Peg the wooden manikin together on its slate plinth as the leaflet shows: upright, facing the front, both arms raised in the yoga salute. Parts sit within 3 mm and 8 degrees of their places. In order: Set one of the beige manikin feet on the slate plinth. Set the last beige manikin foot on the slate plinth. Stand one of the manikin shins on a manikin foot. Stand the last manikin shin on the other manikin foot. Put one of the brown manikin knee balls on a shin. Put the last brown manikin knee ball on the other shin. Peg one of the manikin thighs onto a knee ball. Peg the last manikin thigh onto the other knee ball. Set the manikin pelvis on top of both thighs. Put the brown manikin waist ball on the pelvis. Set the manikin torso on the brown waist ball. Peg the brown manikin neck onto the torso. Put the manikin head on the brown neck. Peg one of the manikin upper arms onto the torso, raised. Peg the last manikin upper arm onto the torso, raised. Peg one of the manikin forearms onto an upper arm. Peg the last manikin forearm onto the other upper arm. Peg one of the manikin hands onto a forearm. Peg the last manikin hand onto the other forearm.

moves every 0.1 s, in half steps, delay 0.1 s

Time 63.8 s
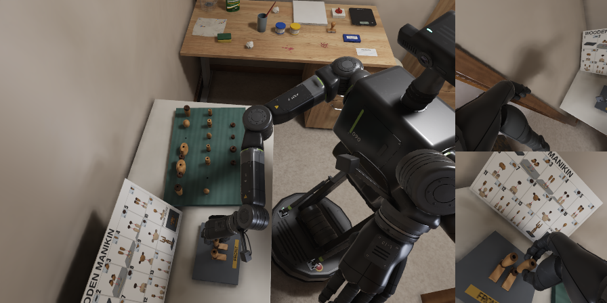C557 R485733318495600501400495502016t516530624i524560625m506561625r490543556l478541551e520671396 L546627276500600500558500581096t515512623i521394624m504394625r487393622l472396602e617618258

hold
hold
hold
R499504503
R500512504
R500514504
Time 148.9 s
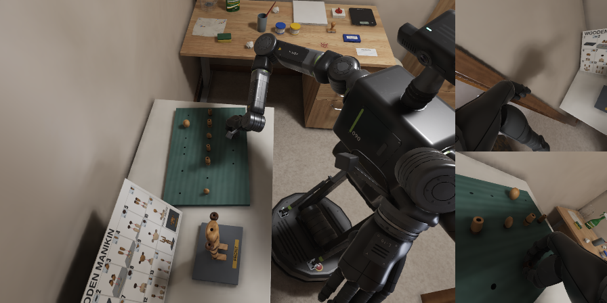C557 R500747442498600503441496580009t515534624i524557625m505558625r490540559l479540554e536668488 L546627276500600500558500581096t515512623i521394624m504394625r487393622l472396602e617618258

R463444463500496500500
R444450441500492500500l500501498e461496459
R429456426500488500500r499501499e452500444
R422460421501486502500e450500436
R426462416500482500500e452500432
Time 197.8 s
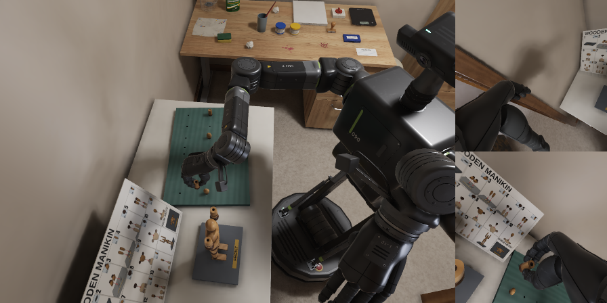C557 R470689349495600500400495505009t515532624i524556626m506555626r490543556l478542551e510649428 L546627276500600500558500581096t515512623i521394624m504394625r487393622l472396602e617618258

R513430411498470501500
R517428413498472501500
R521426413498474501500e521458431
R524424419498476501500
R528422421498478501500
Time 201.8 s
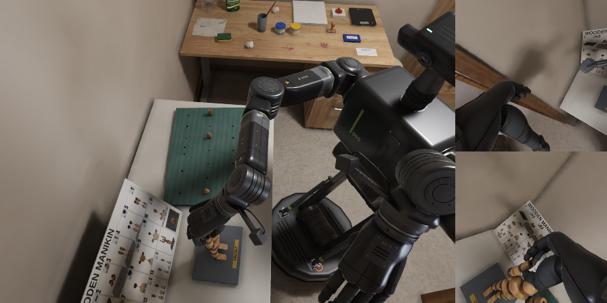C557 R482673304497600498406496466014t514529624i524560626m506558626r490543556l478542551e522637391 L546627276500600500558500581096t515512623i521394624m504394625r487393622l472396602e617618258

R499464512500502500500t501487500i500514500m500516500r500499503
R489470537500506500500i500513500m500514500r500498507l501498506
R480486566500510500500t500495500r500499504
R468500597500516500500m501503499l500500503e465498578
R465510609500520500500t500501500r500500502l500500502e466502584
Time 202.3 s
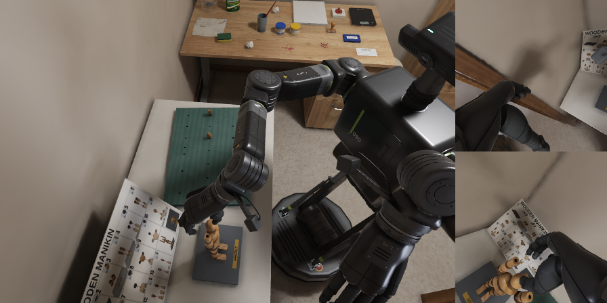C557 R480668312496600499404496471043t515517624i524575626m506575626r490541562l479539557e520635396 L546627276500600500558500581096t515512623i521394624m504394625r487393622l472396602e617618258

R464514615500524500500e471504584
R464516612500526500500r500500502e476510581
R466520611500528500500r500500502l501500501e481510579
R469524612502532499500
R474528614502534499500l500500501
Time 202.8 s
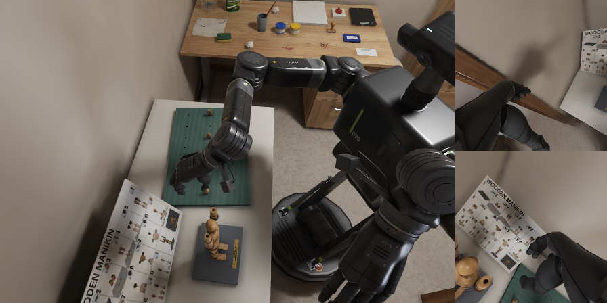C557 R470673340495600499400495493043t515518624i524575626m507576625r490541565l479539559e512637418 L546627276500600500558500581096t515512623i521394624m504394625r487393622l472396602e618618258

R477528615500534500500r500499501
R482532616500534500500
R486534615500536500500e502514575
R491538612502536499500e506510569
R493538611502536499500
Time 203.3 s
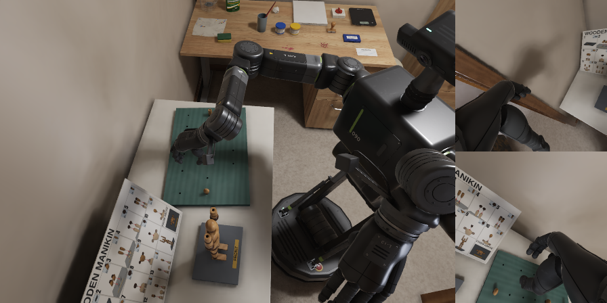C557 R465681369495600500403495523043t515518624i524575626m507576625r490540566l479539560e511641438 L546627276500600500558500581096t515512623i521394624m504394625r487393622l472396602e617618258

R499542610502536499500
R501544609502536499500
R503546608502534499500
R506546609500534500500
R507546608501532502500e523518564
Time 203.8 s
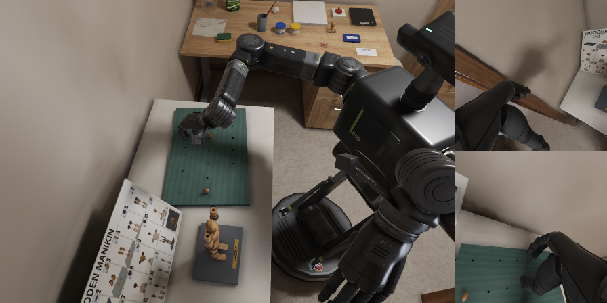C557 R464693397496600502415496552043t515518624i524575626m507576625r490540566l479539560e514647456 L546627276500600500558500581096t515512623i521394624m504394625r487393622l472396602e617618258

R509548607503532501500
R510548605502530499500
R510550605500528500500
R511550606500524500500
R511552606500522500500
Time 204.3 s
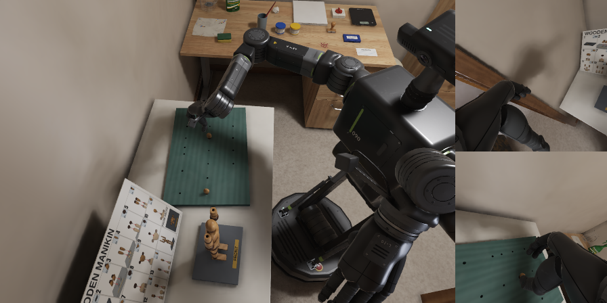C557 R466706424496600504432495573043t515518624i524575626m507576625r490540566l479539560e521652472 L546627276500600500558500581096t515512623i521394624m504394625r487393622l472396602e617618258

R512550604502518499500
R512552604502514499500e543504554
R515552605500508500500
R514552603
R515556602
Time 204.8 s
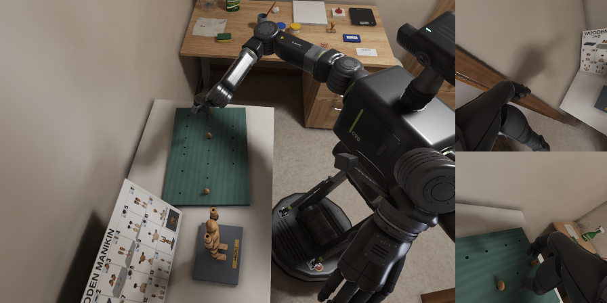C557 R469720451497600504441495580043t515518624i524575626m507576625r490540566l479539560e532655487 L546627276500600500558500581096t515512623i521394624m504394625r487393622l472396602e617618258

R516558599
R514556591
R514552580
R508540556
R506530535
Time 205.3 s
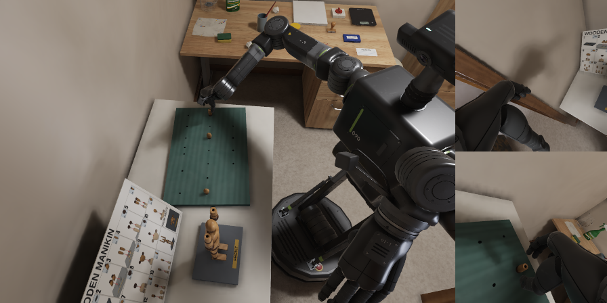C557 R472734474498600504441495580043t515518624i524575626m507576625r490540566l479539560e544657497 L546627277500600500558500581096t515512623i521394624m504394625r487393622l472396602e617618258

R504516513
hold
hold
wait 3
R499496498
hold
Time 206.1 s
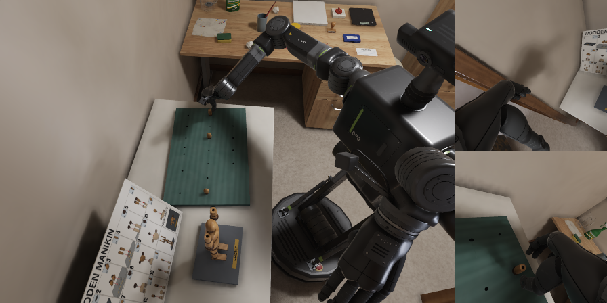C557 R473738477497600504441495580043t515518624i524575626m507576625r490540566l479539560e546657499 L546627276500600500558500581096t515512623i521394624m504394625r487393622l472396602e617618258

hold
hold
R503512496t500505500i500493499m500496500
R503526496
R503534496t500505500i500494500m500496501
R501530497501500502500t500504500i500496500m500496500
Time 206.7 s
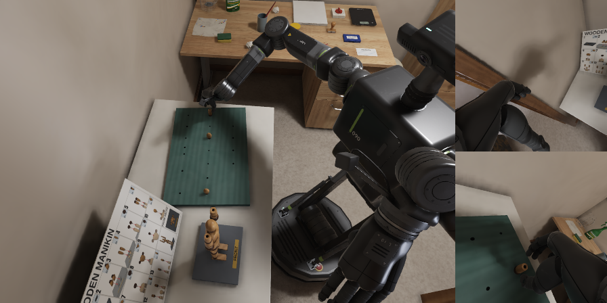C557 R473740477497600504441495580035t515522624i524570625m507573625r490540566l479539560e545658498 L546627276500600500558500581096t515512623i521394624m504394625r487393622l472396602e617618258

R502524499t500504500i500495500m500495500
R502518499t500504500i500495500m500495500
Rt500504500i500495500m500495500
Rt500505500i500495500m500495500
Rt500505500i500495500m500495500
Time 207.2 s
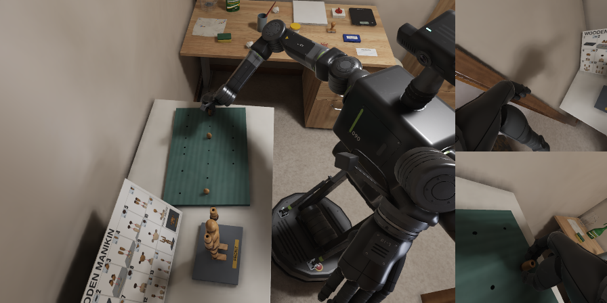C557 R472747477497600504441495580022t515527624i524563625m507566625r490540566l479539560e543659496 L546627276500600500558500581096t515512623i521394624m504394625r487393622l472396602e617618258

Rt500504500i500495500m500495500
Rt500505500m500495500
Rt500501500i500499500m500499500
Rt501507498i499497499m500498499r500500499l500500499
Rt501514495i498494497m499495497r500500497l501500497
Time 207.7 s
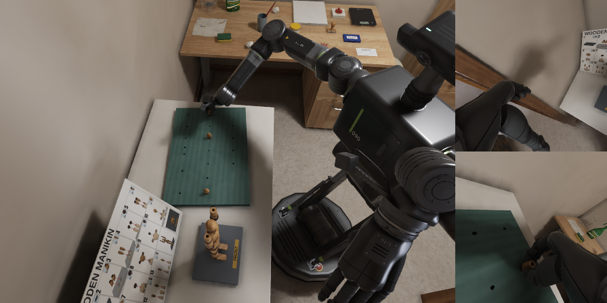C557 R472746477497600504441494580012t515532625i524558626m507560626r490540566l479539560e543659496 L546627276500600500558500581096t515512623i521394624m504394625r487393622l472396602e617618258

Rt502517494i498492497m499492496
Rr500500497l501500497
Rt501516495i499490497m500492497r500500497
R502488499r500500497l500500498
R504474498r500500497l500500498
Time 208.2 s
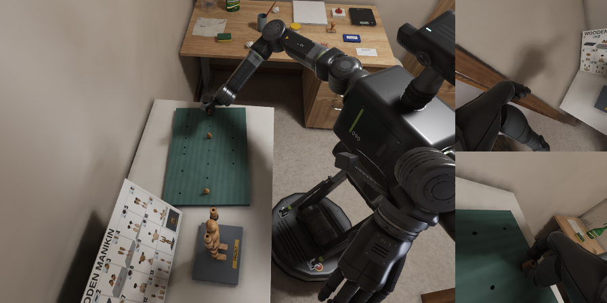C557 R472746477497600504441495580009t515534624i524557625m506560625r491540562l479539556e543659496 L546627276500600500558500581096t515512623i521394624m504394625r487393622l472396602e617618258

R502452490
R499436476i498493497m500491496r500501497l500501498
R496426453
R496430426
R495438402m499491496r499501499l500501498e457492468
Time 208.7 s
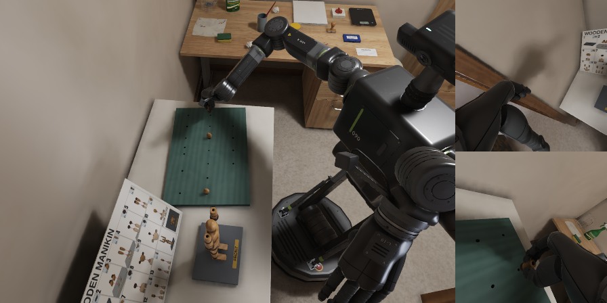C557 R472735472496600504441494580008t515534624i525555625m507560625r491540558l479540553e544657497 L546627277500600500558500581096t515512623i521394624m504394625r487393622l472396602e617618258

R493448392
R493452392500494500500
R494456389500488500500r500501499
R494456391500484500500
R494456391500482500500
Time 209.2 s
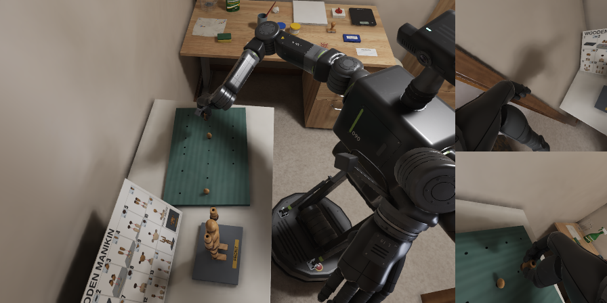C557 R470721446496600504438494578008t515535624i525555625m506560625r490541557l478541551e533656487 L546627276500600500558500581096t515512623i521394624m504394625r487393622l472396602e617618258

R497456392500480500500e455490442
R498454394500478500500e458482443
R499452391500474500500
R500452393500474500500
R501446394499472498500
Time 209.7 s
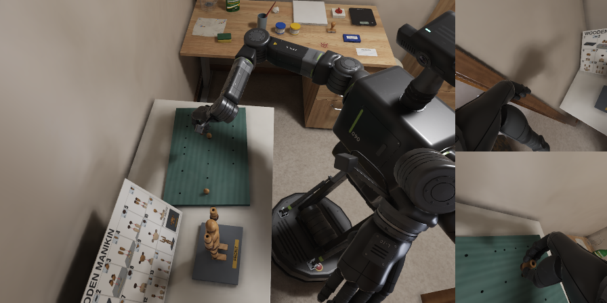C557 R469711419496600504424494565008t515535624i525555625m506560625r490542556l478541551e521654472 L546628276500600500558500581096t515512623i521394624m504394625r487393622l472396602e617618258

R502450396499472498500
R501448394500470500500
R503448395498470501500e477472431
R504446397498470501500
R505444399498470501500
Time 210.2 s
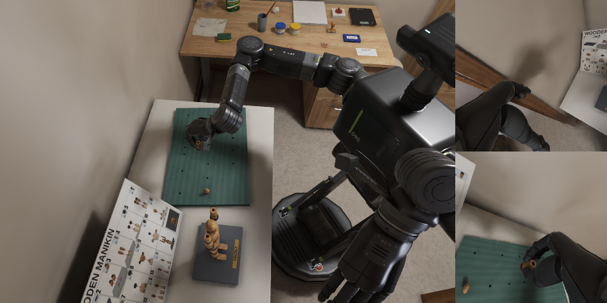C557 R469698391496600503410495544008t515535624i525555625m506560625r490542556l478541551e514649456 L546627276500600500558500581096t515512623i521394624m504394625r487393622l472396602e617618258

R507446398500470500500
R507446398500470500500
R509444397498472501500
R512446400498472501500e498468425
R517444400498474501500
